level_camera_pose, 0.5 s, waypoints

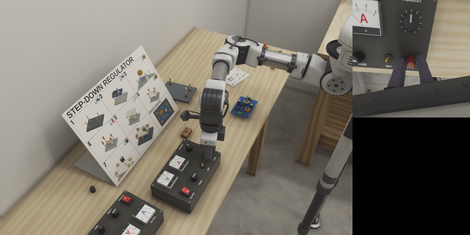R 77 848 709, -1 100 -1, 20 1 98, 25. Base. Camera 930, -3 70 72, 100 4 0
R519712427499600499520501598025 B500500500

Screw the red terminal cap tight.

R519712427499600499519501598000
